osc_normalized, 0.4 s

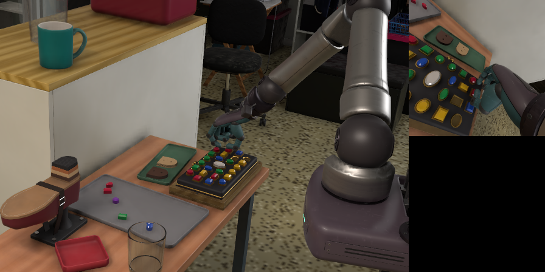R 385 -397 827, 0 -1 -100, 96 -27 0, 5, tips 17 34 102, 18 64 108, 6 43 74, -10 41 65, -22 39 59. Camera 210 1179 1584, 13 -90 -41, -98 -18 8

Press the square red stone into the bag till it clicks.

[0.051, 0.037, 0.098, 0.000, 0.000, 0.000, 0.65, 0.000, -0.025, 0.017, -0.006, 0.006, 0.001, 0.000, 0.000, 0.000, 0.000, 0.000, 0.000, 0.000, 0.000, 0.000]
